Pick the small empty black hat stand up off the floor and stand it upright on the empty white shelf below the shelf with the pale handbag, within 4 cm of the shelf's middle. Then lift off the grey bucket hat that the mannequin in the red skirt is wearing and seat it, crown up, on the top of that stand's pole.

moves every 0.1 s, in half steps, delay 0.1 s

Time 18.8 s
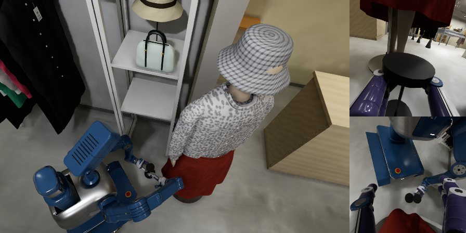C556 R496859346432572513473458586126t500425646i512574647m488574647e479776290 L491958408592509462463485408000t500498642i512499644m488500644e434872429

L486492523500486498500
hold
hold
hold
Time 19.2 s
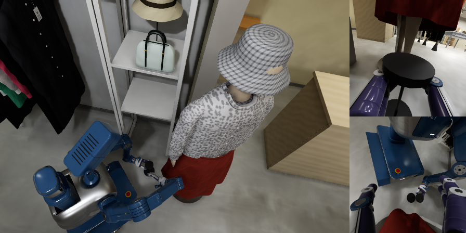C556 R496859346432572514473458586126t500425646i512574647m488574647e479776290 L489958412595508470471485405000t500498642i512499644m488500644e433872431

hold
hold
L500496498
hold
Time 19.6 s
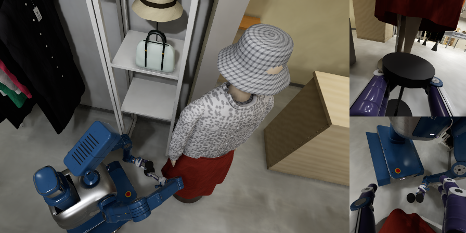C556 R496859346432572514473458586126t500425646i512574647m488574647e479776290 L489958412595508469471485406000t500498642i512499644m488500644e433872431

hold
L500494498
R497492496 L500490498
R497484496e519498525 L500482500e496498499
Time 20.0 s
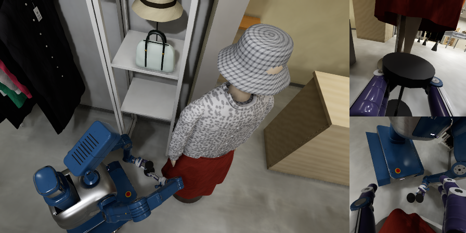C556 R496859346432572513473458586126t500425646i512574647m488574647e479776290 L489957412595508469471485406000t500498642i512499644m488500644e433872431

R500474498e519486527 L500474500e496490499
R500468498e522478528 L498466498e493482497
R498462498e519472527 L498460498e496474499
R497454496e517466525 L498450498e498466498
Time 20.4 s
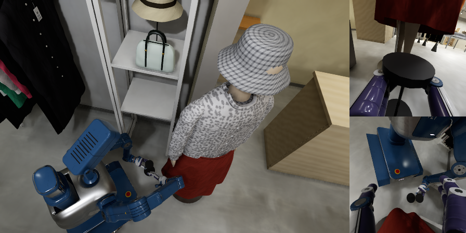C556 R496853346432572513473458586126t500425646i512574647m488574647e479772290 L489952412595508469471485406000t500498642i512499644m488500644e433867431

R497446496e515464526 L500444500e498458500
R498444498e515464526 L500442500e498458500
R498448498e515466528 L498448498e498462500
R498452498e517468527 L498452498e498466498
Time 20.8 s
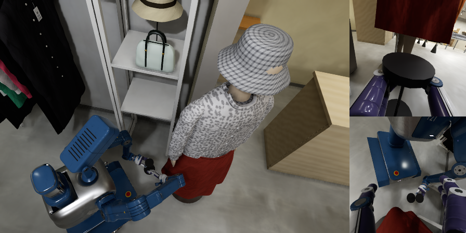C556 R496843346432572514473458586126t500425646i512574647m488574647e479763290 L489942412595508469471485406000t500498642i512499644m488500644e434857431

R497458496e522470528 L500456498e496472499
R497460496e522470528 L500456498e496472499
R498456498e522468528 L498454498e496468499
R498452498e520466529 L498450498e496464501
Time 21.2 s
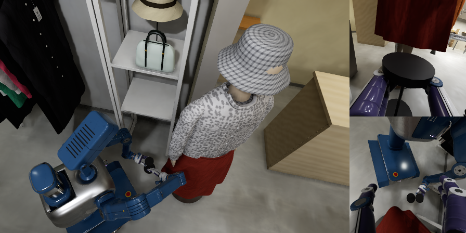C556 R496834345432572513473458586126t500425646i512574647m488574647e479754290 L489933412595508469471485406000t500498642i512499644m488500644e434848431

R497454496e520466529 L498452500e496466499
R497454496e520466529 L500452500e496466499
R497456496e522468530 L500454498e496468499
R498456498e522468530 L498452498e496468499
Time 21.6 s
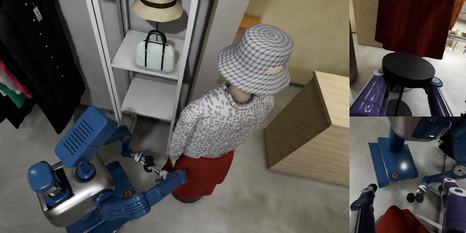C556 R496825346432572514473458586126t500425646i512574647m488574647e479745290 L489924412595508469471485406000t500498642i512499644m488500644e434839431

R498454498e520468531 L498452498e496466499
R497454496e520468531 L498452498e496468499
R497454496e522468530 L500454498e496468499
R497456496e522468530 L498454498e496468499
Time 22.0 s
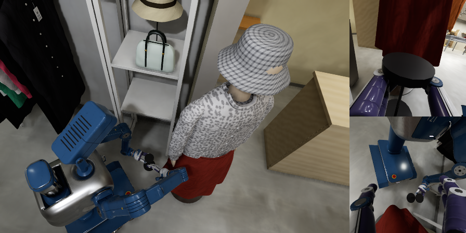C556 R496816346432572513473458586126t500425646i512574647m488574647e478736290 L489915412595508469471485406000t500498642i512499644m488500644e434830431

R498456498e522468532 L498454498e496468499
R497454496e520468531 L498452500e496466499
R497456496e522468530 L498454498e496468499
R497454496e522468532 L500452498e496466499
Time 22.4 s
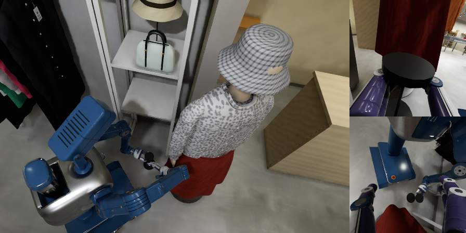C556 R496807346432572514473458586126t500425646i512574647m488574647e478727289 L489906412595508469471485406000t500498642i512499644m488500644e434821431

R497456496e522468532 L500454498e496468499
R497454496e522468532 L498452498e496468499
R497454496e522468532 L498452498e496466499
R497452496e520466533 L498450498e496466499
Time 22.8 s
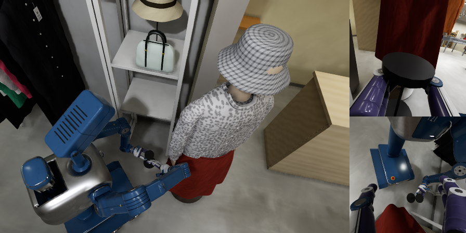C556 R496798346432572514473458586126t500425646i512574647m488574647e479718289 L489897412595508469471485406000t500498642i512499644m488500644e434812431

R495452497e521466535 L498450498e496464499
R495452497e523466534 L498450498e496466499
R497454496e523468534 L498452498e496466499
R497456496e523470534 L498454498e496470499
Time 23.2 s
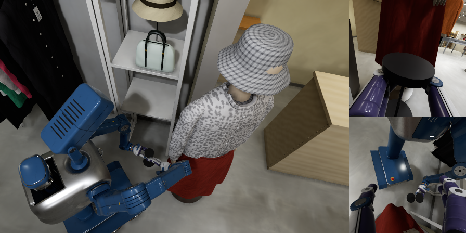C556 R496789346432572514473458586126t500425646i512574647m488574647e478708289 L489887412595508469471485406000t500498642i512499644m488500644e434803431

R497460496e525472536 L498458498e496474499
R497466496e527472538 L498464498e493480497
R497476496e527482538 L498474498e493488497
R497484496e525494536 L498482498e493498497
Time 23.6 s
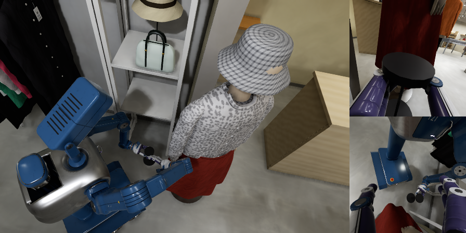C556 R496781346432572513473458586126t500425646i512574647m488574647e479700289 L489880412595508469471485406000t500498642i512499644m488500644e434795431

hold
hold
hold
R497494496 L498492498
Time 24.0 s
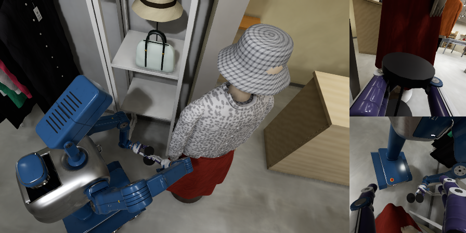C556 R496781346432572513473458586126t500425646i512574647m488574647e479697289 L489879412595508469471485406000t500498642i512499644m488500644e433793431

R497488496e521504537 L498486498e498502498
R497480496e523494536 L498478498e496494499
R497472496e523486536 L497470496e495486497
R495466495e523480536 L497464496e496480499
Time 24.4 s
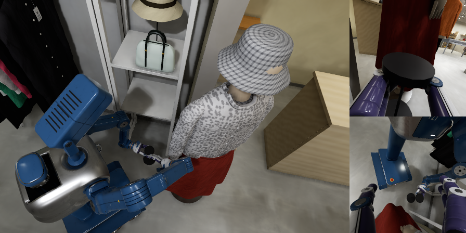C556 R496778346432572513473458586126t500425646i512574647m488574647e479696289 L489876412595508469471485406000t500498642i512499644m488500644e433791431

R497458496e523474534 L498458498e496472499
R497450496e521468535 L498450498e498464500
R497444496e519466535 L498442498e500456500
R495446495e519466535 L497444496e500458500
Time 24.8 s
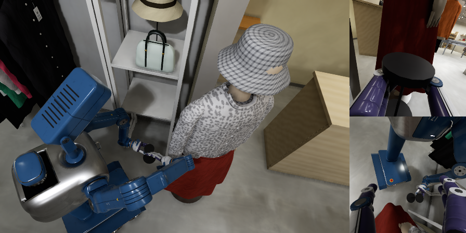C556 R496769346432572514473458586126t500425646i512574647m488574647e479688289 L489868412595508470471485406000t500498642i512499644m488500644e433783431

R497452496e523468536 L498450498e498464498
R497456496e525470538 L497456496e496470499
R497456496e525470538 L498454498e496470499
R497454496e523468538 L498450498e496466499
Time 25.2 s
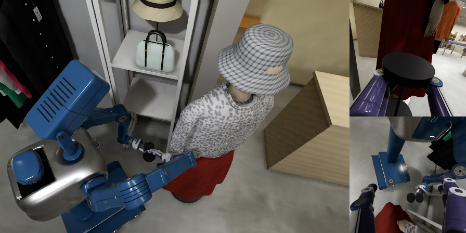C556 R496759346432572514473458586126t500425646i512574647m488574647e478679289 L489858412595508469471485406000t500498642i512499644m488500644e434773431

R495454495e523470538 L498452498e496466499
R495454495e523468538 L498452498e496468499
R497454496e525468538 L497452496e496466499
R497450496e524468540 L497450496e498464498
